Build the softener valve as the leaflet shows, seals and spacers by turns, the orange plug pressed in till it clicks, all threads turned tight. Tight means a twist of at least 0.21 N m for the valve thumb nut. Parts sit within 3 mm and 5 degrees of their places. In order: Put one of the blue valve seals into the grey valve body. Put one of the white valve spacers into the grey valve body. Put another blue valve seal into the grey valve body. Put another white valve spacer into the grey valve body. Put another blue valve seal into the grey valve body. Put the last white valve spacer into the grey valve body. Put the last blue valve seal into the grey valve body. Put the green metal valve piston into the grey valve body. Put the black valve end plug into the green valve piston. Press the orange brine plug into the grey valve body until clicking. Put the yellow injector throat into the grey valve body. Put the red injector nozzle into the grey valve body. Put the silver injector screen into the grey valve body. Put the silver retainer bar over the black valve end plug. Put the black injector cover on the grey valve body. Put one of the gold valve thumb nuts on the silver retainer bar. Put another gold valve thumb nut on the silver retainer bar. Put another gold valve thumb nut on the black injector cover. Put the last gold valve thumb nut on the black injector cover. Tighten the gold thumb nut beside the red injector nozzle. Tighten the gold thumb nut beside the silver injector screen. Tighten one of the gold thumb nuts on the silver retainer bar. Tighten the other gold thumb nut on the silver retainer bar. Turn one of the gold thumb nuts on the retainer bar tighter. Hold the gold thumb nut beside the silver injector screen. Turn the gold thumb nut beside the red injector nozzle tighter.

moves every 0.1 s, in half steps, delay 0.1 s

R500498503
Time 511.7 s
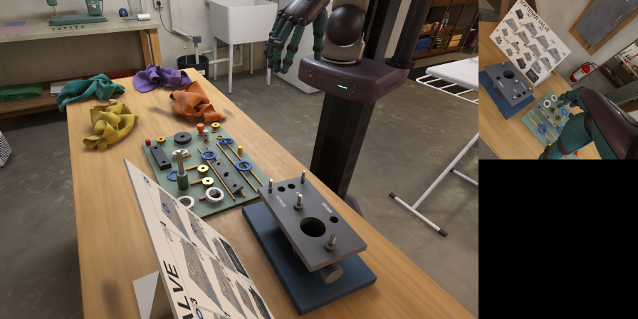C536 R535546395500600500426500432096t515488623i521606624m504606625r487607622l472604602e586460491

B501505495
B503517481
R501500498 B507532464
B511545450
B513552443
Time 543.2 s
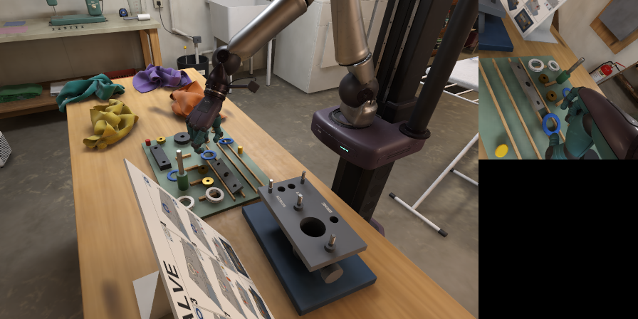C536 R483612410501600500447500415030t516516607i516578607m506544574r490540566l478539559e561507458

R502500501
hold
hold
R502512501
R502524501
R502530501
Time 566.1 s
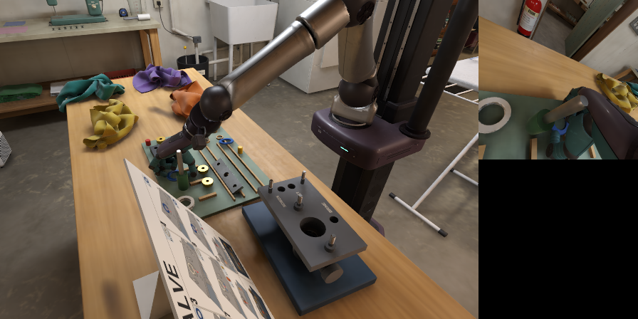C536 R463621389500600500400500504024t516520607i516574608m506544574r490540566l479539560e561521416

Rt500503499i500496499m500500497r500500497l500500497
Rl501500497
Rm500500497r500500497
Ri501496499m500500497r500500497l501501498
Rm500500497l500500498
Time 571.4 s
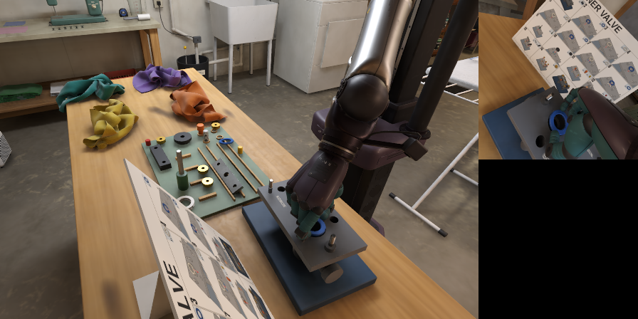C536 R538600331501600500433500426025t517520607i516574608m506545564r490543557l478541552e586508426

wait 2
R502498501
R502496501
hold
R501500503
hold
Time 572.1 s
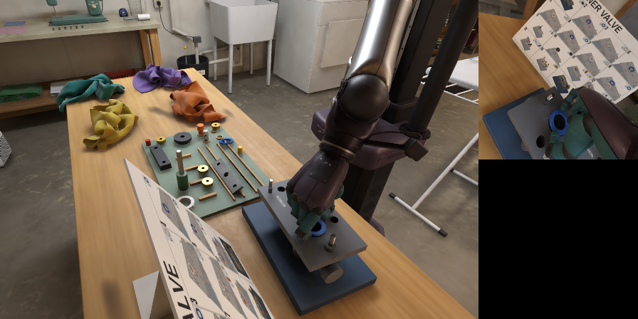C536 R538600331501600500433500426025t517520607i516574608m506545564r490543557l478541552e587508426

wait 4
R500500504
hold
hold
R500498504
R501496503t499503499
R501498503
R501500503
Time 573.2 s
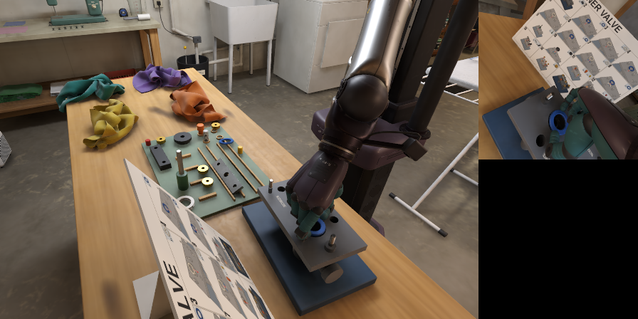C536 R538600331501600500433500426025t517520607i516574608m506545564r490543557l478541552e587508426

hold
hold
R501498503
R502496501
R502498501
R502500501
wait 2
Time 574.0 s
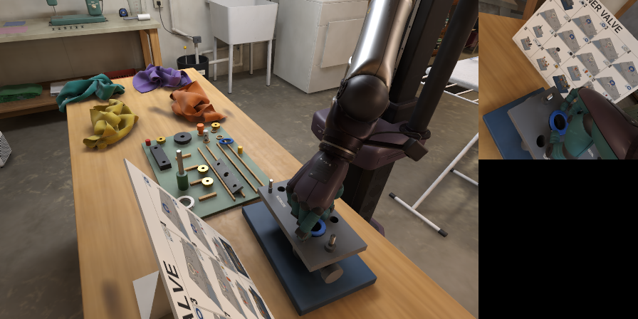C536 R538600331501600500433500426025t516520607i516574608m506545564r490543557l478541552e587508426

Rt500502499i501498499
R501500503t500501500i500500501
Rt500498500i500502500
Rt498496500i499504500
Rt499496500
hold
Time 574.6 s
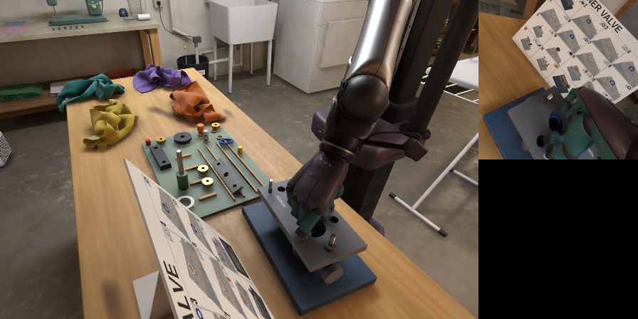C536 R538600331501600500433500426027t516518607i517575607m506545564r490543557l478541552e587508426

hold
Rt501498500
hold
Ri500501501
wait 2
R498476504
R492450507500502500500
R465432520502510501500m500499502r500499502l500500501
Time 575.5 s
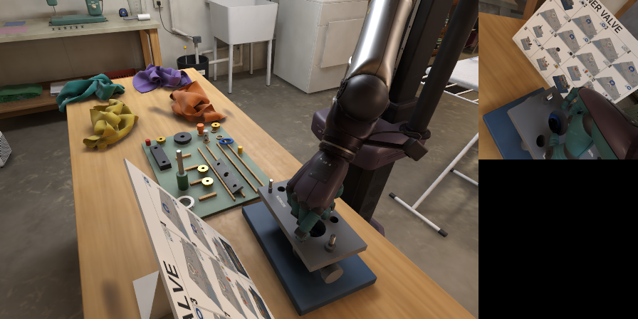C536 R538599331501600500433501425031t516515607i516578608m506545564r490543557l478541552e587508426

R439438536504520502500t500501500m500499505r500500503l500499504
R411460547505526503500m500499507r500500504l500499503e498498504
R398486556505528503500m500500506r500500504l501498503
R391502559505530503500m500500505r500500503l501499503
R389506560504530504500
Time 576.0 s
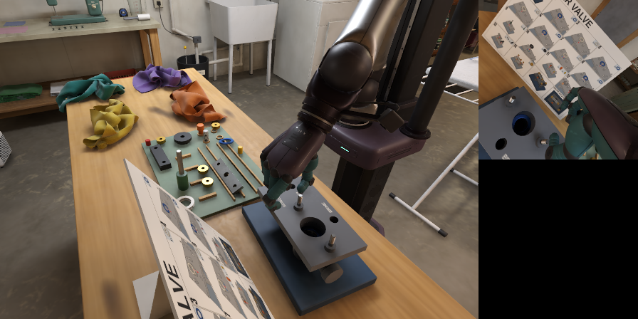C536 R524589338500600503424501436030t516516607i516578608m506544571r490542561l478539556e586507429

R389506560504530504500r500500502
R390506558506530505500m500500501l500500502
R389506560507530504500
R389506560507530504500r500499501
R389510560504530504500
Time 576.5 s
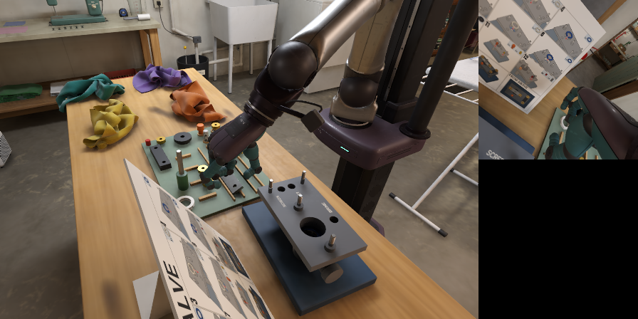C536 R498591351498600507411502455030t516516607i516578608m506544574r490542564l479539559e580510424

R392518557504530504500r500499501
R408542550504530504500r500499501
R426568541505530503500
R456588525505526503500
R478590513503520504500
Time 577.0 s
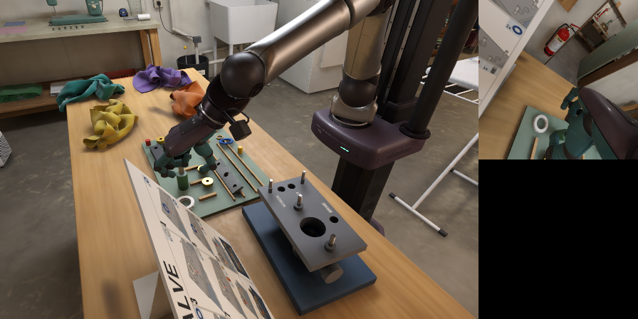C536 R476598363498599512403501477030t516516607i516578608m506544574r490540566l478539560e570517416

R495580506
R500562504501504503500
R501538503
R501516503
hold
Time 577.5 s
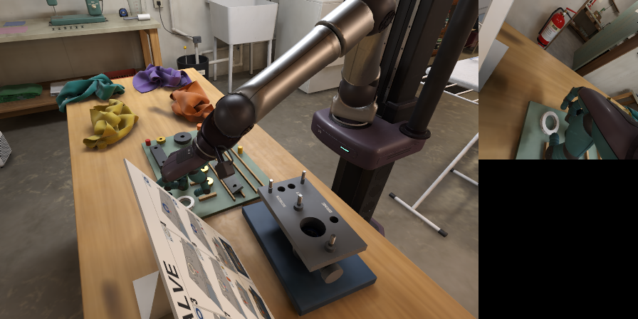C536 R473614364498599514401500486030t516516607i516578608m506544574r490540566l479539560e568524408

hold
R502498501
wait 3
R502498501
hold
hold
R501512503
R501526503
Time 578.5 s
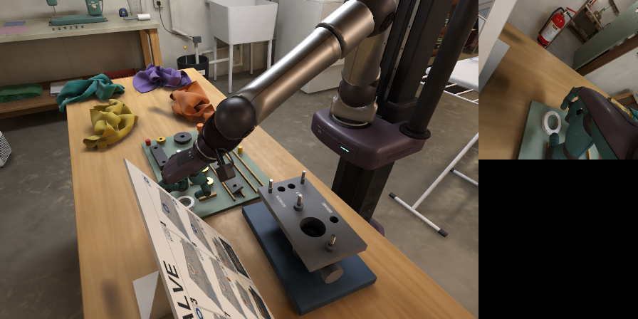C536 R473615364498599514401500486030t516516607i516578608m506544574r490540566l479539560e568524408

R501532503
R501528503
R501516503
hold
R501502503
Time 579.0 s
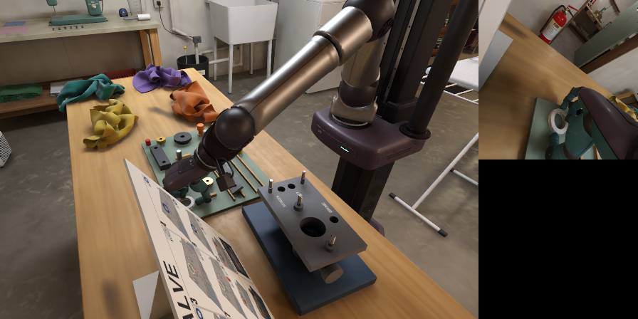C536 R473620364498599514401500486030t516516607i516578608m506544574r490540566l479539560e567526406

Rt500502500i500497499m500500499r500500499l500501499
Rt500504500i501496499m500500497r500500497l501500497
Rt500505499i501495499
Ri500496500m500500497r500500497l501501497
Rt500504499m500500497r500500497l501500497
Ri500497500m500500497l500500498
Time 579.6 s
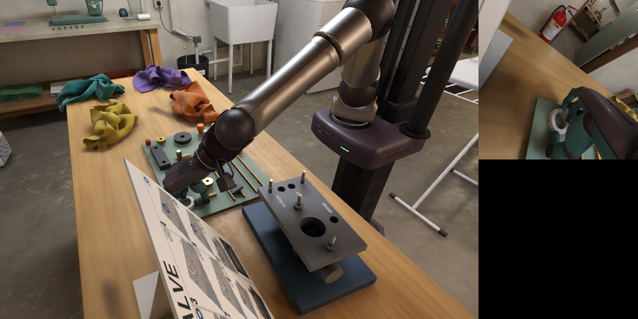C536 R473621364498599514401500486025t516519607i516574607m506544571r490540562l479540556e567526405

Rm500500497r500500497l500500498
Ri500496499m500500497l500501498
Rm500500497r500501498
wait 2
Rm500501499r500501499l500501499
R501488503
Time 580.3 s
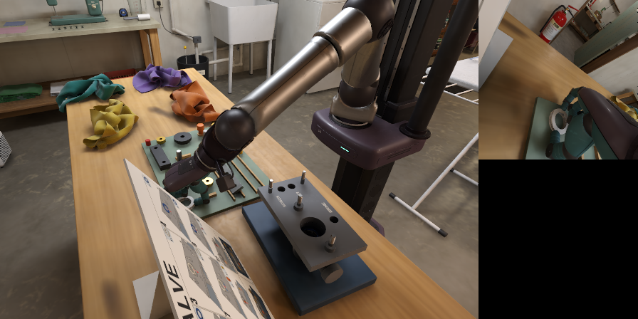C536 R473621364498599514401500486024t516520606i517574607m506544565r490541559l479540553e567526405

R501468503
R501436503
R502406501
R516390495500498500500
R538390483500496500500
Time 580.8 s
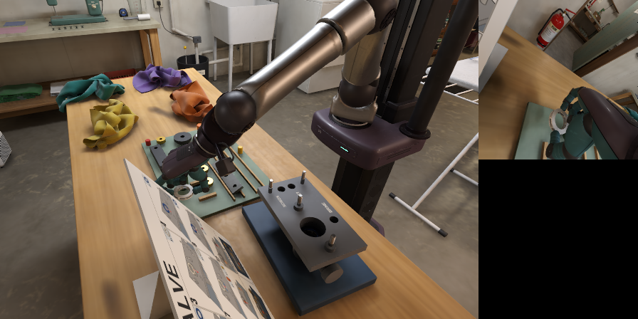C536 R473612364498599514401500486025t516520606i517574607m506545565r490542558l478541552e569523409

R567410469500492500500
R592438455500492500500
R607464449500492500500
R613478445501492498500
R614482443501492498500
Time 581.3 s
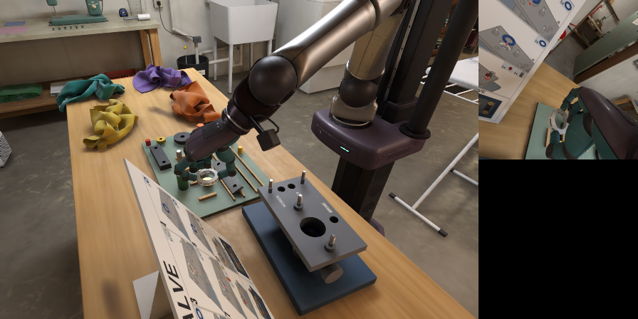C536 R491594355497599514402499481025t516520606i517574607m506545565r490542558l478541552e579515415

R614482443500492500500
R616484444500494500500
R616482444500494500500
R616484444499492497500
R614486443498492499500
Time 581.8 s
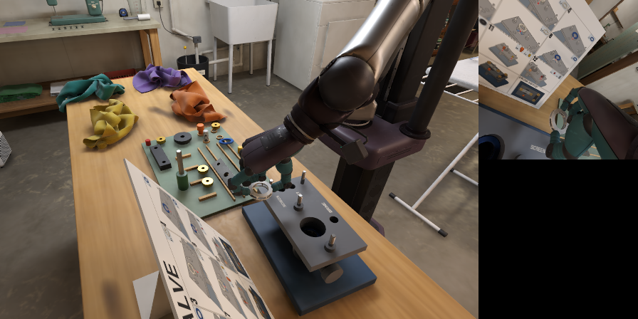C536 R516590342496599514403499475025t516520606i517574607m506545565r490542558l478541552e591513416

R605498448500492500500
R592516455500492500500
R565536468
R537546485501496498500
R513540496
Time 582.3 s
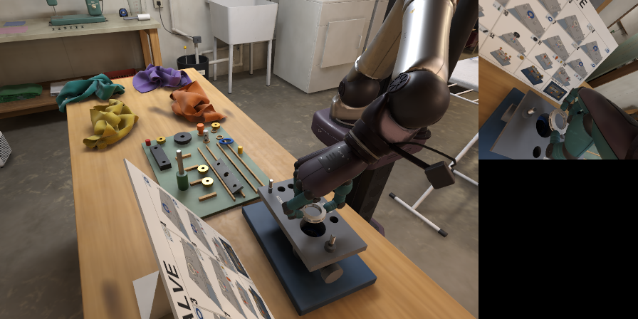C536 R536593332495599513405500470025t516520606i517574607m506545565r490542558l478541552e598513414

hold
R501508503
hold
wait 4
R500498504
hold
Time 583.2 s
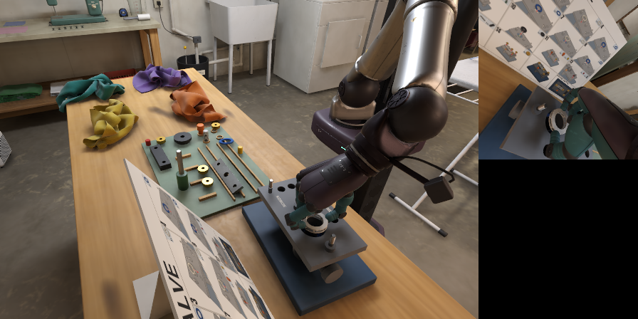C536 R537597331496599514405500469025t516520606i517574607m506545565r490542558l478541552e599515412

hold
hold
R501504503496500500500
R501510503493500501500
R501512503
R501510503
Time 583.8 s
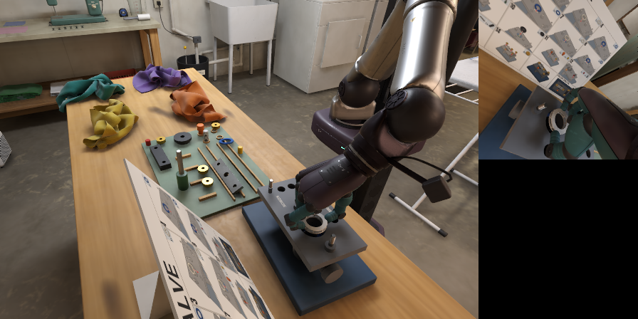C536 R537598331496599512405500469025t516520606i517574607m506545565r490542558l478541552e599514412

hold
hold
hold
Ri500497500
Rt500501500i500499500
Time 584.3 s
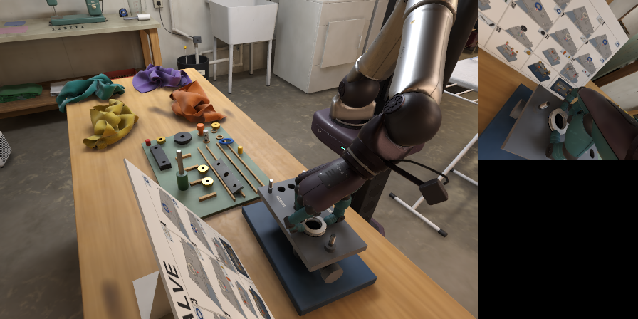C536 R537600331496599511405499469025t516520606i517574607m506545565r490542558l478541552e599515412

Rt500499500i500501500
Rt499497501i500503500
hold
hold
hold
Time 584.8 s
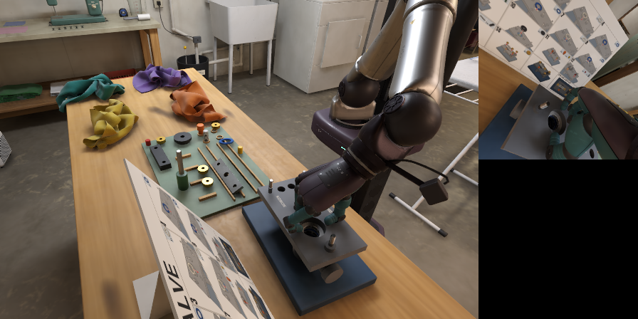C536 R537600331496599511405499469029t515517607i516577607m506545565r490542558l478541552e599515412

hold
hold
R501470503t500500499
R498442508
R490418529498506499500m500499504r500500502l500499502
R478418556495514497500t501499500m500500506r500500504l500499504
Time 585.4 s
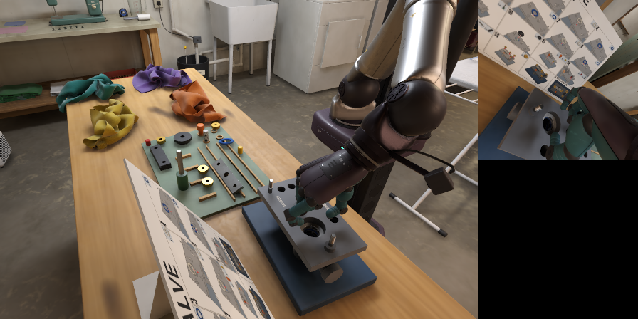C536 R537594332496599510405499469029t515517607i516577607m506545565r490542558l478541552e599513414

R464446585493522496500m500499507r500499503l500499503
R455482607491526495500m500500505
R448512620491528495500m500500503r500500502l500500502
R446522623491528495500m500500502r500500502
R446524623491528495500
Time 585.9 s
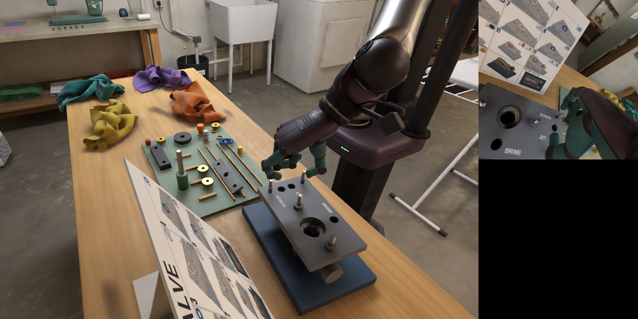C536 R528587352500600505401501487029t516516607i516577607m506544573r490541562l478540556e598506428

R448524624491528495500r500500502l500500502
R448524624491528495500
R448526624491528495500r500500502
R449526622489528495500r500499502l501499501
R449526622491528495500l501499501
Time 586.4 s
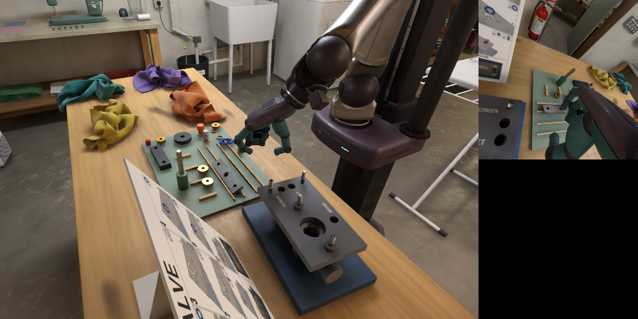C536 R516593379504600497400504508029t516516607i516577607m506544574r490541565l478540559e596502440

R449524622491530495500
R449526622491530495500
R446526623490528497500
R446526623490528497500
R449526622491528495500
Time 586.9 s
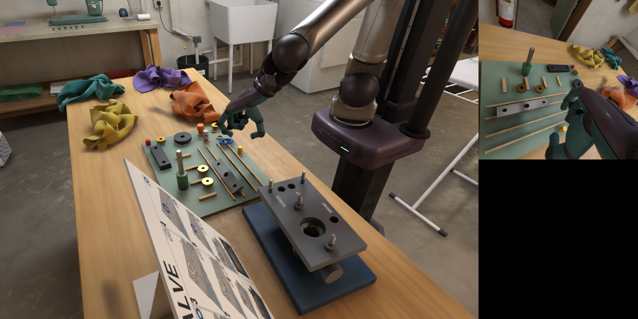C536 R504599405506599488405509529029t516516607i516577607m506544574r490540566l479539560e594501447

R451530619489528495500
R456542605491528495500
R465554587491528495500
R478558556495522497500
R490556529496514500500
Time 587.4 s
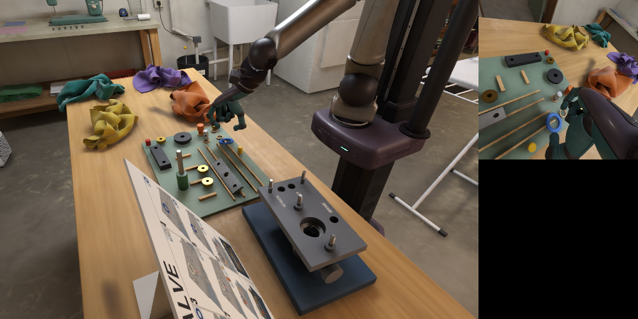C536 R495608428507598479414516548029t516516607i516577607m506544574r490540566l479539560e588502444

R497538510
hold
hold
hold
hold
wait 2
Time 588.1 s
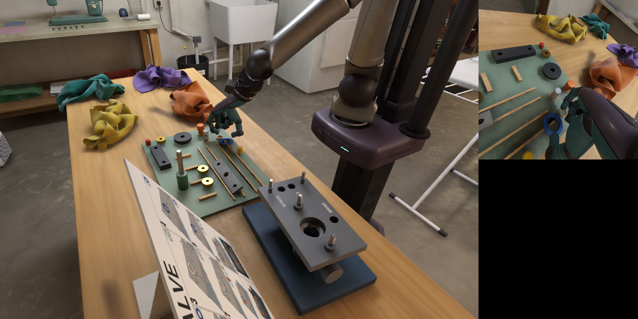C536 R494614430505597478416516551029t516516607i516577607m506544574r490540566l479539560e583504439

R502500501
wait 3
R502510496501500498500
R503522495
R504528493
R504524496
R503514499
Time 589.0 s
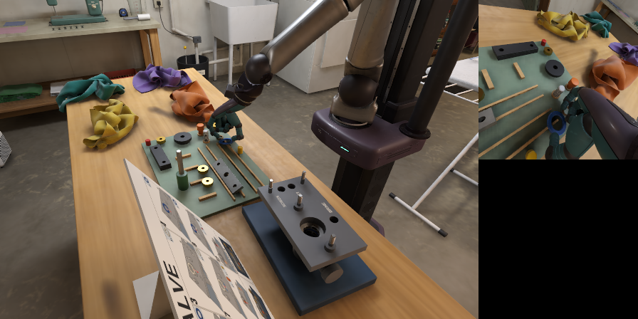C536 R494618429506597478416517551029t516516607i516577607m506544574r490540566l479539560e582505436

R502506501500500500500
hold
Ri499501501
hold
Rt500505500i500496501
Ri500495500
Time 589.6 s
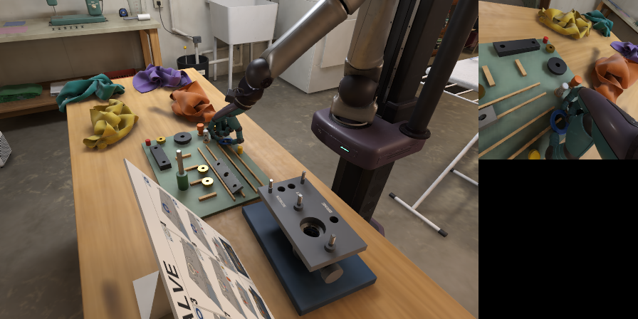C536 R494619428506597479416517551029t516516607i516577608m506544574r490540566l479539560e581505435

Ri500495500
Rt500500499
Rt500501499i500498499r500500499
Rt500503499i500496499m500500497r500500497l500500497
Rl501500497
Rm500500497r500500497
Ri501496499m500500497r500500497l501501497
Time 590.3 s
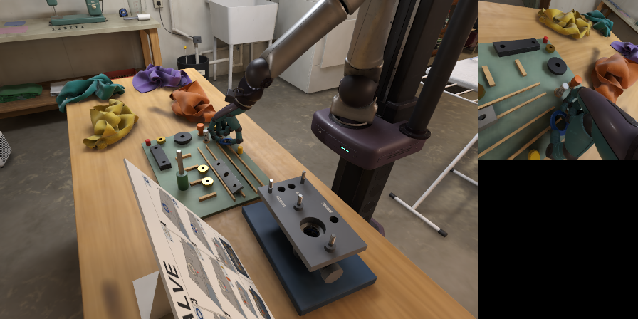C536 R494619428506597479416517551024t516520606i516573608m506544572r491540564l479539557e581505435

Rm500500497
Rt500503499m500500497r500500497l500500498
Rm500500497l500500498
R501496503
R501478503m500501497r499501498l500501499
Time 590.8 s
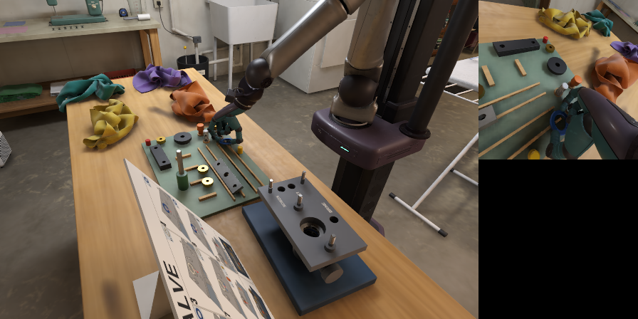C536 R494619429506597479416517551023t516520606i517573608m506544567r491540560l479540554e581505435

R501456503500498500500
R504424493499492502500t500502499i500497499m500500499r499502499
R512408477501484503500t500501500m500500502r500501501
R524412447500472504500l500500501
R539432419502464505500m500500502
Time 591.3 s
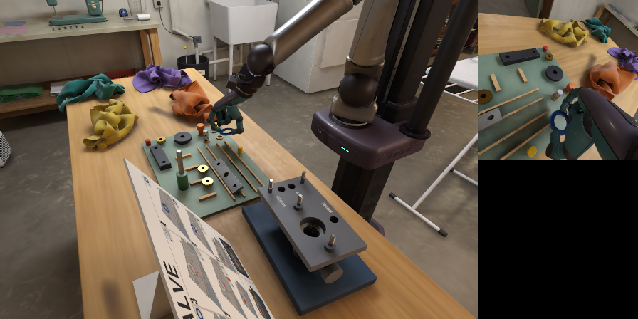C536 R495608427507598479414516548023t516520606i517573608m506544565r490541558l479541553e587502443

R547452398502458505500m500499502r500500501l500500501
R550466388502458505500
R552474385502458505500
R552476385501458507500
R553478386501456507500
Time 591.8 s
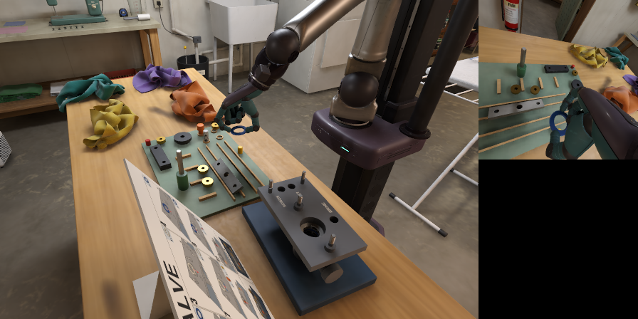C536 R505597406508598483403512520023t516520607i517573607m506543568r490541560l478541554e594500452

R553476386501456507500
R553476386501456507500
R552476385500458504500
R552476385500458504500e503504468
R552476385499458506500
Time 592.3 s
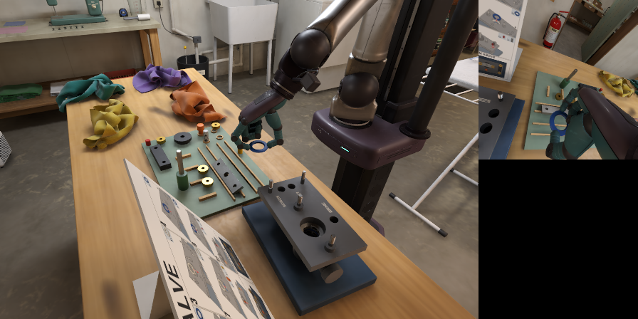C536 R516592380508599487401506487023t516520607i517573607m506543568r490541560l478541554e594500450

R553476386501456507500
R553476388501456507500
R553476388501456507500
R553476388499458506500
R553484388499458506500
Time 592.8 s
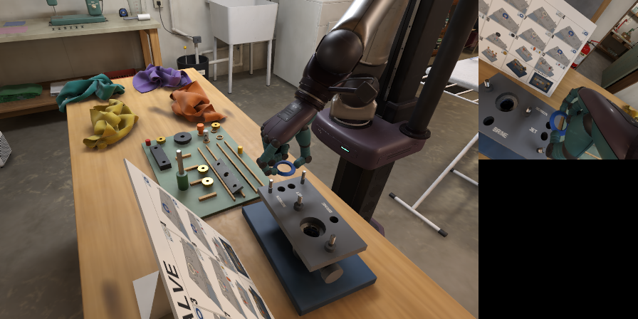C536 R528587353507599491411502455023t516520607i517573607m506543568r490541560l478541554e594502441

R550498393500458504500
R540528417502460505500
R525554446500464504500t500502499
R514564473498476504500t500504499i500496500m500501499
R505556491i500495499m500501498r500501499l501500499
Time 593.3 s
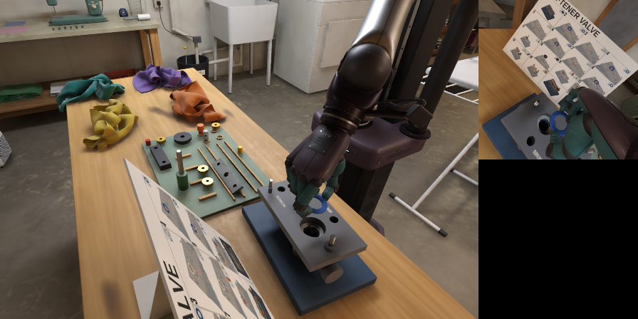C536 R538590332505600494429499429023t516520607i517573607m506543568r490541560l478541554e591506430

R502534501r500501498
Rt500503499i500497499
R500502504t500502499r499500500
Rm500500501r500500501l500500501
hold
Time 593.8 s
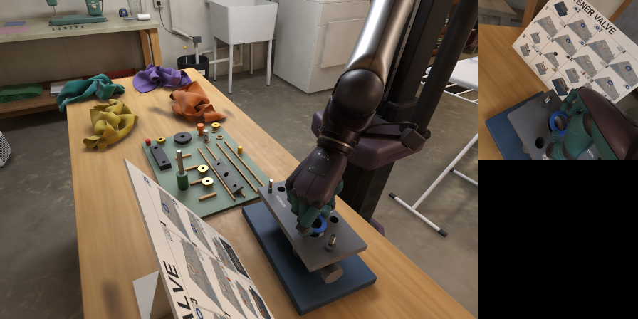C536 R538598331504600494433498426023t516520607i516573608m506544566r490542559l479541553e589507427

R501498503m500499502r500500501
hold
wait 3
R500500504495500493500
R500502504491500487500
R497504505488500480500
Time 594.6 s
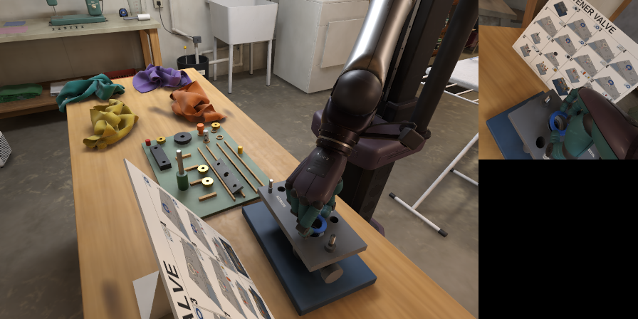C536 R538598331506599492433498426023t516520607i516573608m506543568r490542560l479541554e588507427

R499504502485500481500
R499506502489500486500
R501506503
hold
hold
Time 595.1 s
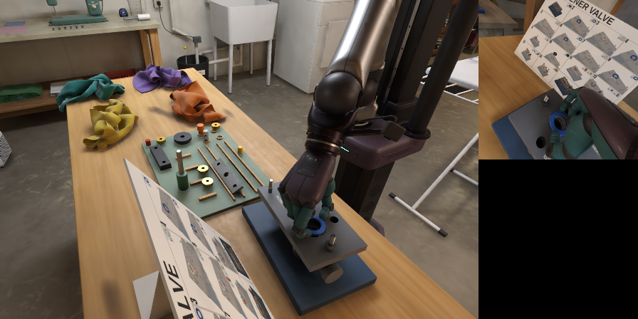C536 R538599331517597485433500426023t516520607i516573608m506543568r490542560l479541554e582507429

R501500503
hold
hold
R501496503
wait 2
R499500502
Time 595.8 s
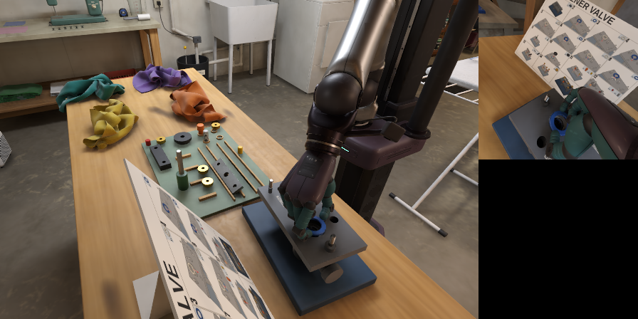C536 R538600331517597485433500426023t516520607i516573608m506543568r490542560l479541554e582507429

hold
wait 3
Rt500501500i500499500
Rt500499500i500501500
Rt499497500i499503500
Rt499495501i500505500
